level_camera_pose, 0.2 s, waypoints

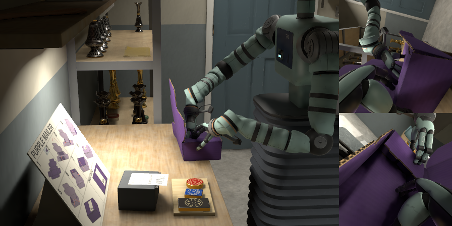R 83 639 1613, -8 100 -1, -17 -3 -99, 81, tips 13 -9 102, 18 89 104, 4 90 105. L 101 582 1481, -57 80 18, 13 31 -94, 50, tips 13 -8 105, 17 -72 105, 4 -69 105. Base. Camera 1452, 0 30 95, 100 0 0
R521660653492600499483497401081t500500500i500500500m500500500 L525645620443580518513531406050t500500500i500500500m500500500 B500500500

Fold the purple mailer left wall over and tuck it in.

R521662653493600499483498401081t498503500m500501501 L524648620444581516513528405043t500496500i501501500m500505500
